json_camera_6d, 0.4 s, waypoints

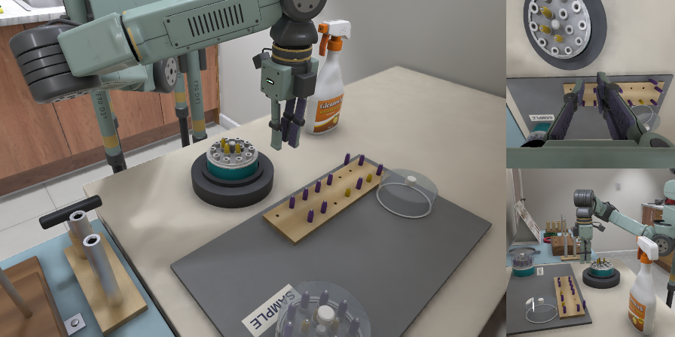R 57 -59 615, -3 80 60, 78 -36 51, 20. Base. Camera 456, 2 -80 -60
{"arm": {"position": [0.057, -0.059, 0.615], "rotation": [-0.624, -0.486, 0.612, 0.781, -0.357, 0.512], "gripper": 0.020}, "base": [0.000, 0.000, 0.000]}

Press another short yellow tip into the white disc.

{"arm": {"position": [0.194, 0.015, 0.632], "rotation": [-0.763, -0.400, 0.507, 0.645, -0.444, 0.622], "gripper": 0.020}, "base": [0.000, 0.000, 0.000]}
